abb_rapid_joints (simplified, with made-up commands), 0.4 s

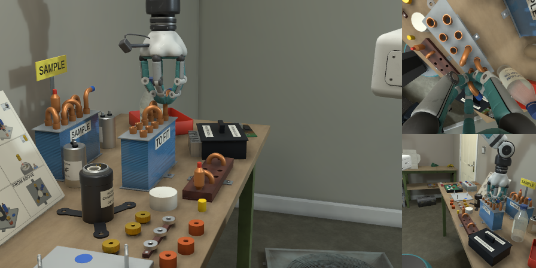R joints 6 51 80 5 53 66, 673 -43 168, -7 7 -100, 27 -96 -9, 9, tips 0 -7 146, 10 0 146, 8 12 144, -9 13 145, -10 -1 147. Torso joints 760. Base. Camera 22 862 414, 50 -82 -29, -85 -52 1
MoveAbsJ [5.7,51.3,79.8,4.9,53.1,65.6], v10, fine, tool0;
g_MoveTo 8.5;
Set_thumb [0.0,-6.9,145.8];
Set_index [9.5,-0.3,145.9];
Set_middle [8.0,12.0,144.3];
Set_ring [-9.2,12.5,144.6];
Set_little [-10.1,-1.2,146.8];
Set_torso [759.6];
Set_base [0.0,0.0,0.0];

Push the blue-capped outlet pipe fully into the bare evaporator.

MoveAbsJ [5.6,51.7,79.8,4.9,52.6,65.6], v10, fine, tool0;
g_MoveTo 0.0;
Set_thumb [0.0,4.7,138.3];
Set_index [-7.5,2.7,134.9];
Set_middle [0.4,3.0,138.8];
Set_ring [-1.1,2.5,138.1];
Set_little [9.9,2.3,133.7];
Set_base [-0.1,0.0,0.0];
